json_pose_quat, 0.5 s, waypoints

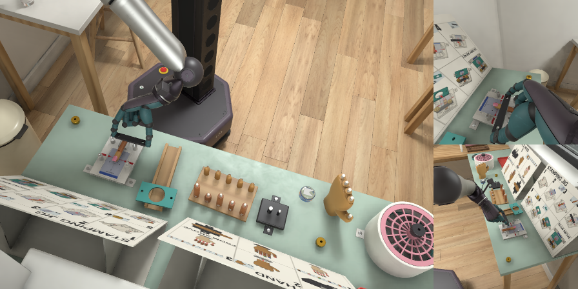R 532 326 84, 59 26 -77, 40 -91 0, 58, tips 15 -3 125, 15 95 125, 7 45 62, -10 43 56, -22 41 51. Base. Camera 848 812 942, -45 -30 -84, -64 76 7
{"arm": {"position": [0.532, 0.326, 0.084], "rotation": [0.072, -0.919, -0.194, -0.335], "gripper": 0.058, "thumb": [0.015, -0.003, 0.125], "index": [0.015, 0.095, 0.125], "middle": [0.007, 0.045, 0.062], "ring": [-0.010, 0.043, 0.056], "little": [-0.022, 0.041, 0.051]}, "base": [0.000, 0.000, 0.000]}

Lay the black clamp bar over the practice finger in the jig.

{"arm": {"position": [0.535, 0.289, 0.062], "rotation": [0.068, -0.921, -0.187, -0.335], "gripper": 0.043, "thumb": [0.016, 0.012, 0.126], "index": [0.015, 0.080, 0.127], "little": [-0.021, 0.041, 0.051]}}
